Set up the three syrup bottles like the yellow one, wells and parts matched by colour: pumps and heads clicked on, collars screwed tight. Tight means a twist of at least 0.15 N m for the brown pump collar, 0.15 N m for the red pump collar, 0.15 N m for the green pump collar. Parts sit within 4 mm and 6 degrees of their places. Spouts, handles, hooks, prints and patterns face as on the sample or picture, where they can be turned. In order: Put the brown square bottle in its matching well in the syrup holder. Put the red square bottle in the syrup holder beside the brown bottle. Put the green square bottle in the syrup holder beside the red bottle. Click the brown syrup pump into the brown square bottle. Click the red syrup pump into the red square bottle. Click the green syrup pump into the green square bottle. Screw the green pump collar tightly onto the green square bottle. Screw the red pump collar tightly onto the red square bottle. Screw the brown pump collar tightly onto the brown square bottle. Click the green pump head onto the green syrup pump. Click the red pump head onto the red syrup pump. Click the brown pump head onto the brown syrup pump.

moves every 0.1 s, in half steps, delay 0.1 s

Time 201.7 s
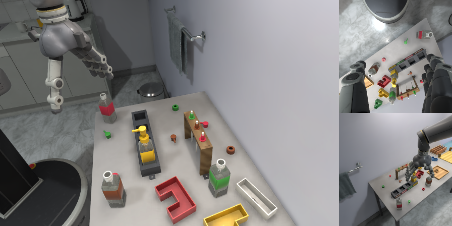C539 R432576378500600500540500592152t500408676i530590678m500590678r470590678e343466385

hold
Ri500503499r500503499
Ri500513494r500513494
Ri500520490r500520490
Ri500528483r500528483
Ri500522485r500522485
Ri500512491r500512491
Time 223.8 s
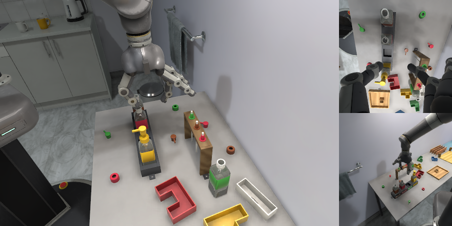C539 R481594380501600501596499527065t500455676i530625657m500543678r470625657e403473349

R574496426500496500500
R574500424500494500500
R572504426498494500500
R571506428498496498500
R572508426498496498500
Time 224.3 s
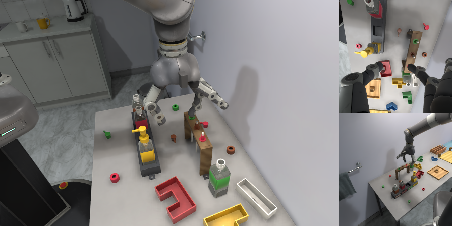C539 R502593359499600501595500532065t500455676i530625657m500543678r470625657e416482342

R572514426500494500500
R569520430500496500500
R562524437498496498500
R549526448
R533530464
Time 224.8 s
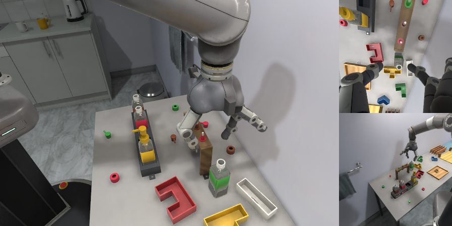C539 R520598340499600500593501536065t500455676i530625657m500543678r470625657e429497335

R518528482
R507514495
hold
R500498500500498500500
hold
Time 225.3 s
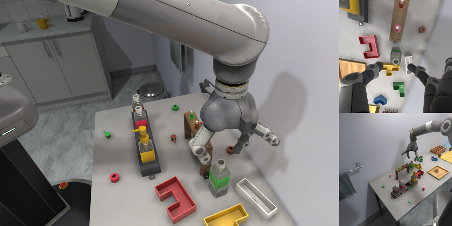C539 R524603336500600500593500536065t500455676i530625657m500543678r470625657e431501334

R500500502
hold
hold
hold
R498498502
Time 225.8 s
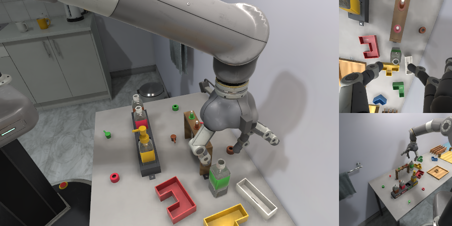C539 R524603337500600500593500537065t500455676i530625657m500543678r470625657e431501334

hold
R500498500
hold
Rt500501500m500499500
R500512500500502500500t500505500m500495500
R500530500
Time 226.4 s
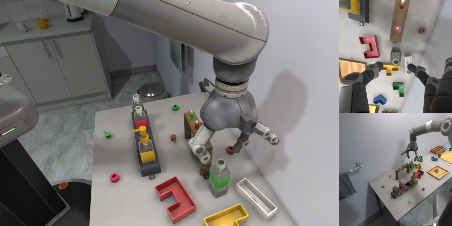C539 R524603337500600500593500536064t500455676i530625657m500543678r470625657e431501334

R500548500500502500500t500505500m500495500
R500562500500504498500t500505500m500495500
R500564500t500505500m500495500
R500558500t500505500m500495500
R502544500t500505500m500495500
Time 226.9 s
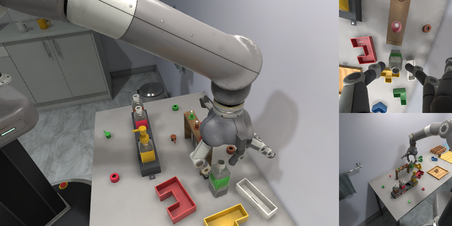C539 R524618337500600500594500534050t500462676i530625657m500535678r470625657e435507334

R500530500t500505500m500495500
R500516500500500500500t500505500m500495500
Rt500505500m500495500
Rt500500501m500499500
R498502498t500508498i500496503m500486496r500496503
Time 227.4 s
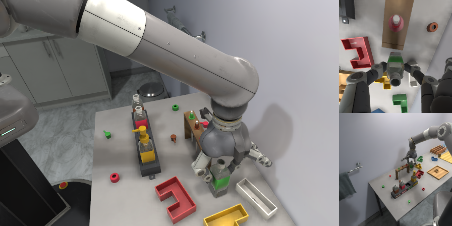C539 R524624337500600500594500534039t500467676i530625657m500530678r470625657e436510334

Rt500517494i500493506m500473490r500493506
Rt500523492i500493506m500466486r500493506
R500500500i500492506r500492506
Rt500523492i500492506m500465486r500492506
Ri500492506r500492506
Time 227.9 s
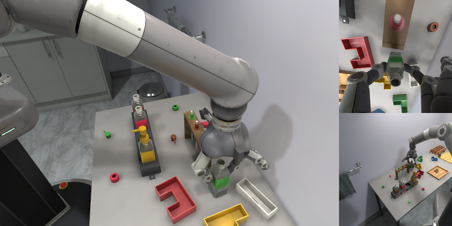C539 R524624337500600500594500534035t500469675i530614665m500528678r470614665e436510333

Ri500492505r500492505
Ri500492505m500466486r500492505
R500500498i500492505r500492505
Ri500492505r500492505
Ri500493504r500493504
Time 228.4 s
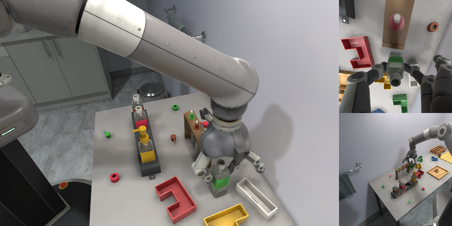C539 R524624337500600500594500534035t500469675i530603673m500528678r470603673e436510333

R500500500
hold
R500494500
R500468500
R500438500
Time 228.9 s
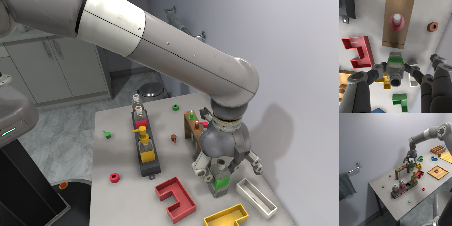C539 R524621337500600500594500534035t500469675i530598675m500528678r470598675e435508334

R500412502i500498500r500498500
R497398506500502500500
R494392513i500498501r500498501
R489394525500502502500
R479404540500504502500
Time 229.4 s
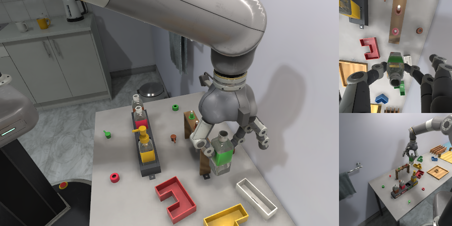C539 R523597339501600500594499533035t500469675i530596676m500528678r470596676e429499336

R469418557
R455440571500504500500
R442464577500504502500
R430488578500504502500
R424508575502504502500
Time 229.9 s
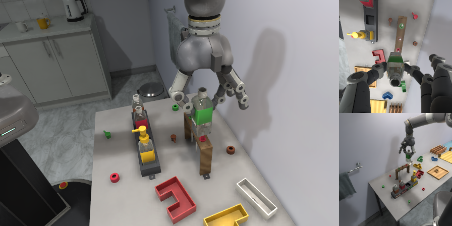C539 R509580359500600500596500529035t500469675i530596676m500528678r470596676e415482345

R419522569502504502500
R418534558500504500500
R415544550500504500500
R414550542502504502500
R415556534502504502500
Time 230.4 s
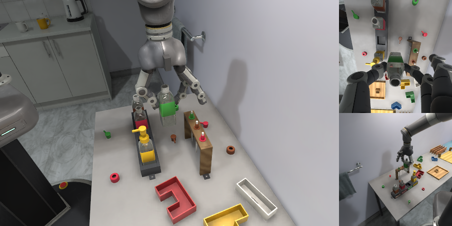C539 R486590375500600500597500525035t500469675i530595676m500528678r470595676e403473350

R420562526500504500500
R431566518
R449566508502502502500
R469556502502502502500
R488538501
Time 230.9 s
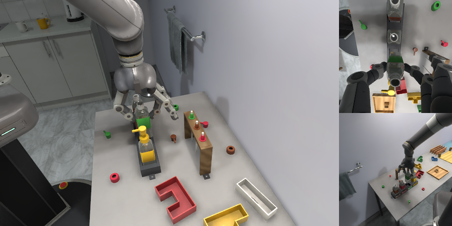C539 R469608379500600501597500522035t500469675i530595676m500528678r470595676e402472352

R496518501
hold
hold
R500500500
R498516498
R499534496500500498500
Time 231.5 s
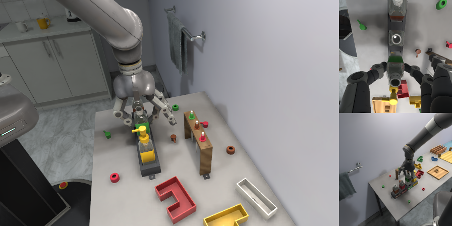C539 R469611379500600501597500522035t500469675i530595676m500528678r470595676e404473352

R500544498
R498546500
R498536500
R500524500
R500510500
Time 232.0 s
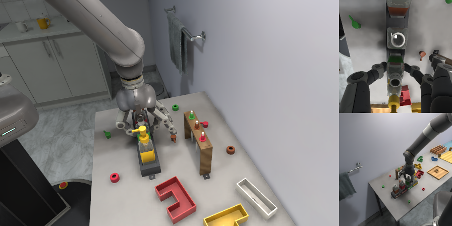C539 R469622379500600501597500522035t500469675i530595676m500528678r470595676e411478353

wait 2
Rt500517495m500474491
R500500500t500506499m500491498
Rt500499500m500501500
Rt500498500m500502500
Rt500497500m500503500
Rt500496500m500503500
Rt500488500i500514492m500511500r500514492
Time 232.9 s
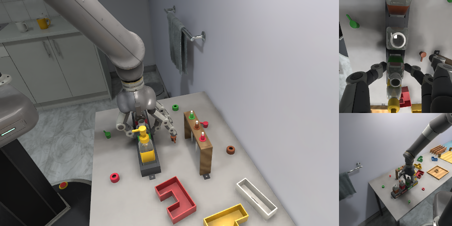C539 R469623379500600501597499522042t500466676i530595676m500531678r470595676e411478353

R500492500t500491500i500517490r500517490
R500466500i500516490m500507500r500518489
R500438498i500516489r500516489
R500422498i500513490r500513490
R508422497i500510492
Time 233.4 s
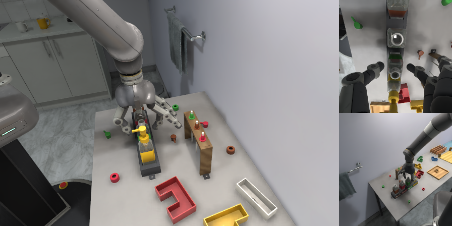C539 R469613379501600501597499522060t500457676i530617663m500541678r470618663e403472352

R533436494
R560450489r500502498
R583460484
R597466480r500501499
R603474479
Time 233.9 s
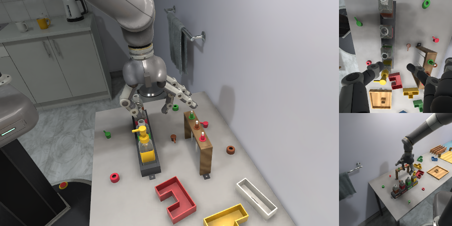C539 R484597376500600501597500522060t500457676i530624657m500541678r470624657e407475350

R603482481
R597492484
R583502484
R556514489
R529518495
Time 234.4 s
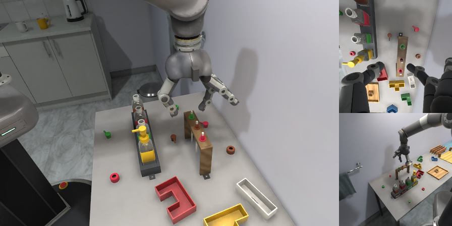C539 R508595371499600501597500522060t500457676i530624657m500541678r470624657e420486349

R510510499
R502502500
R500500500
R500500500500500500500
hold
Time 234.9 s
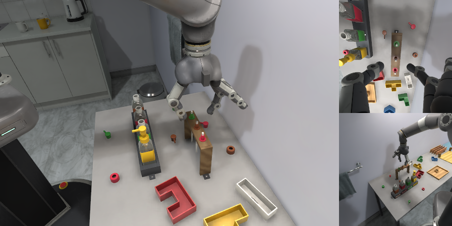C539 R512597371500600501597500522060t500457676i530624657m500541678r470624657e423489349

hold
R500514502t500505500m500495500
R500530504498498500500
R500540504m500495500
R500540502500500500500t500505500m500495500
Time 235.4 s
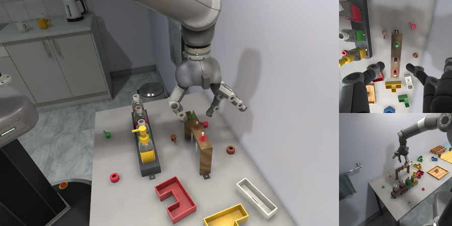C539 R512602371500600500597500523053t500460676i530624657m500537678r470624657e425491350

R498530500t500505500m500495500
R498522498m500495500
Rt500505500m500495500
Rt500504500m500495500
Rt500504500m500495500
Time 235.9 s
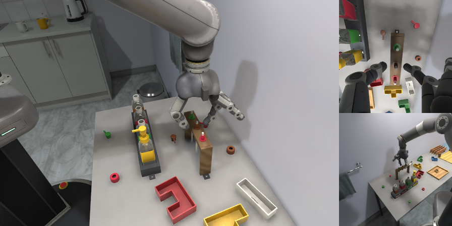C539 R512608371500600500597500523040t500466676i530624657m500530678r470624657e427493350

R500500500t500504500m500495500
Rt500504500m500495500
Rt500504500m500495500
Rt500504500m500495500
Rt500504500m500495500
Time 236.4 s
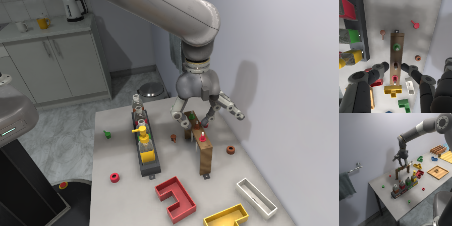C539 R512608371500600500597500523028t500472675i530624657m500523678r470624657e427493350

Rt500504500m500495500
Rt500504500m500495500
Rt500504500m500495500
Rt500504500m500495500
Rt500504500m500495500
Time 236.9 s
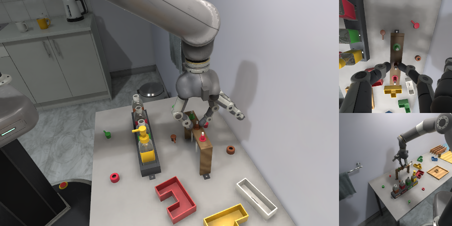C539 R512608371500600500597500523015t500477675i530624657m500516678r470624657e427493350

Rt500504501m500499500
Rt500504501
Rt500504500
Rt500506500
Rt500501499m500497499
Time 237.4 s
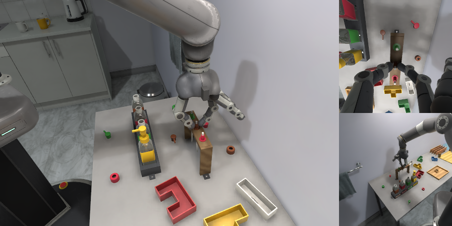C539 R512608371500600500597500523009t500482676i530624657m500515679r470624657e427493350

Rt500510496i500497503m500481492r500497503
Rt500520490i500493506m500466482r500493506
Rt500527485m500458473r500493506
Ri500492506m500459474r500492506
Rt500527486i500492506r500492506
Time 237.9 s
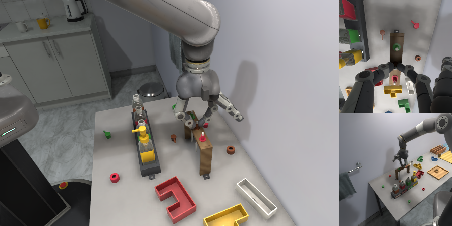C539 R512608371500600500597500523004t500485675i530618663m500513677r470618662e427493350

Ri500492506r500492506
Rt500526487i500492505m500458474r500492505
Ri500492505r500492505
Ri500493504r500492505
R498494500i500493504r500492505
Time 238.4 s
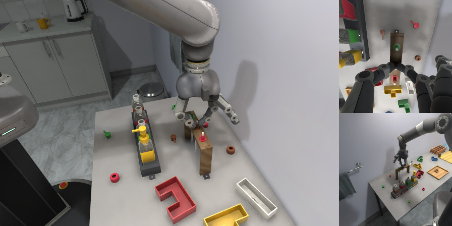C539 R512608371500600500597500523004t500485675i530606671m500513678r470606671e427493350

R500470500
R500440500i500495502
R498414500
R498400500i500497501
R500402500i500496502
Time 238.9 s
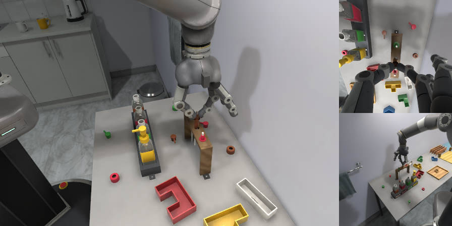C539 R512593371500600500597500523004t500485675i530598675m500513678r470599675e421487350

R496414503
R480430518
R457446535500498500500
R435460552500498498500
R422470563500498498500
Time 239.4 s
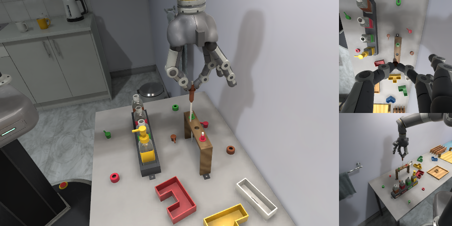C539 R505573377501600500597499524004t500485675i530595677m500513678r470599675e410477352

R417478566500496498500
R417484568500496496500
R415488570
R415492570502498498500
R415498568502496498500
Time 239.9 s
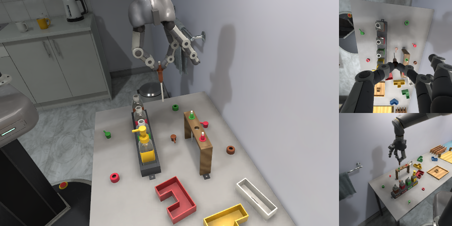C539 R482568396505600501596495526004t500485675i530594677m500513678r470599675e392467357

R415502566502498498500
R422510563500498498500
R433520556500498498500
R457526537
R477528519
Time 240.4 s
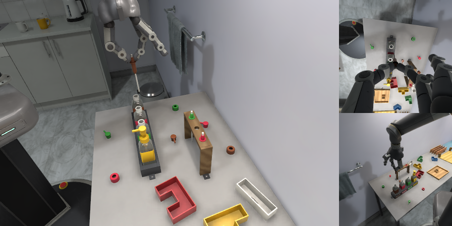C539 R461571413508600502596492528004t500485675i530594677m500513678r470599675e382463360

R491518507502500500500
hold
hold
hold
R504518500500498502500
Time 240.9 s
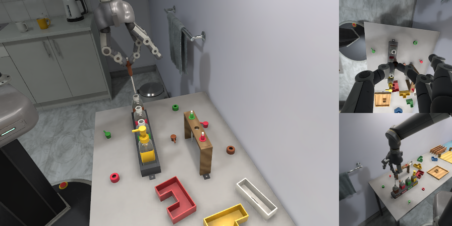C539 R459574415508600502596492528004t500485675i530594677m500513678r470599675e382463360

R504538500498498504500
R502556500
R500566500
R500570500
R500570500
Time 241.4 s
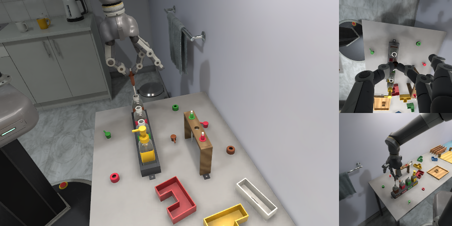C539 R460588415506600501595494529004t500485675i530594677m500513678r470599675e391467362

R500564500
R498556500
R498542500
R500530498
R500522498
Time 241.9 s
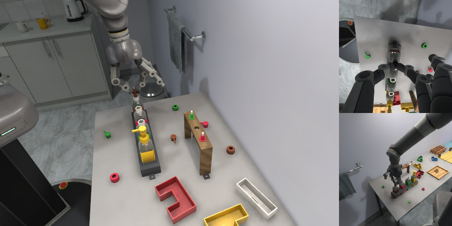C539 R460603415506600501595494529004t500485675i530594677m500513678r470599675e398470365

R498516500
R498514500
R498518500
R500522500
R500528498
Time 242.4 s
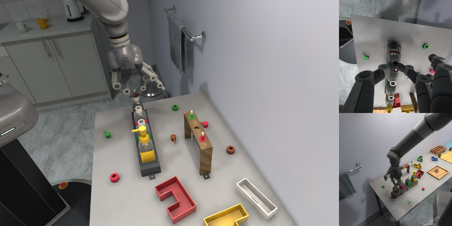C539 R460606415507600502595493529004t500486674i530594677m500513677r470599675e400471366

R500528498
hold
R500516498
R500504498
R500502500
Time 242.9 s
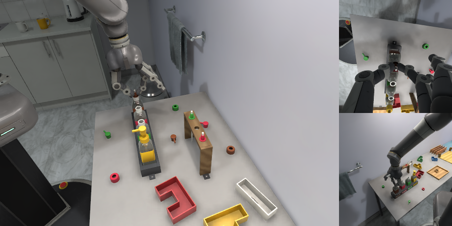C539 R460606415507600502595493529004t500486674i530594677m500513677r470599675e399471365

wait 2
R500502498t500520491m500468483
Rt500507497m500488495
Rt500499500m500501500
R498502500t500498500m500502500
Rt500497500m500502500
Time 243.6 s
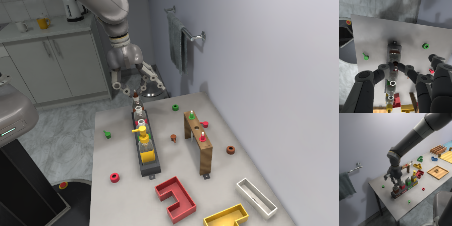C539 R460605415506600501595494529007t500484675i530594677m500515678r470599675e399471365

Rt500496500m500503500
Rt500488501i500515492m500511500r500512492
R500492500t500490501i500522487m500510500r500515491
R500470500i500523486m500507500r500516490
R502450498i500516489r500514490
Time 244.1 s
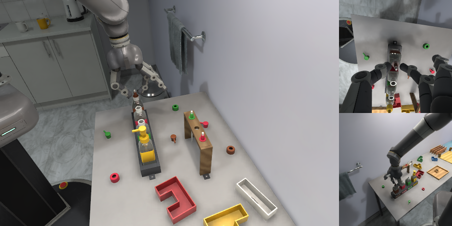C539 R460604415506600501595494529027t500474676i530610668m500525678r470612668e398470365

R509446489i500510492r500507494
R523452477500502502500r500505496
R541462459i500503497r500505496
R558472441500502502500i500504497
R567482432500502502500r500504496
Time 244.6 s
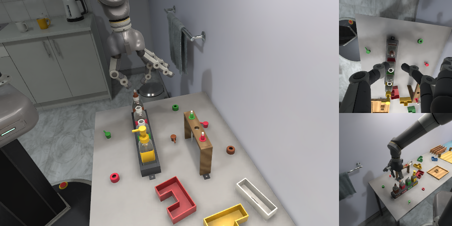C539 R466591408506600501596494528030t500472676i530622660m500526678r470621660e395468360

R571488430500502502500
R571492428500502502500i500501499r500502498
R569496428500502502500
R569500428500504502500
R569502430498504502500
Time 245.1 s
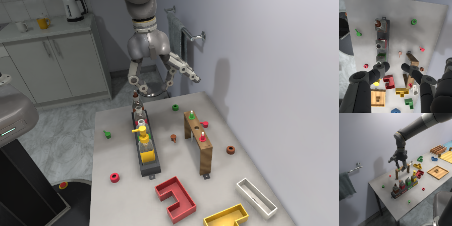C539 R486589388503600501596497526030t500472676i530625657m500526678r470625657e405473353

R571504430498502502500
R571506428500502502500
R569510428
R567514432500502500500
R558522441498502500500
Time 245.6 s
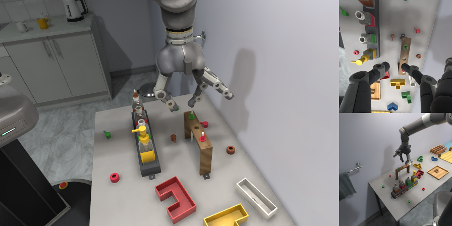C539 R506591368500600501597499524030t500472676i530625657m500526678r470625657e418484347

R546528451498502500500
R530528469
R514522486
R504512497
hold
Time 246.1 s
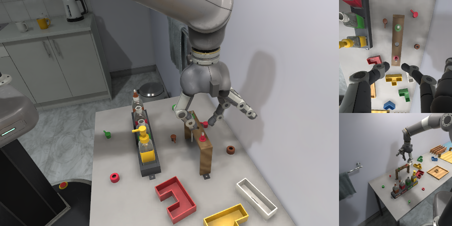C539 R515597358500600500597500523030t500472676i530625657m500526678r470625657e424491344

hold
R500514502t500502500m500499500
R502530502t500505500m500495500
R502538502t500505500
R500538502t500505500m500495500
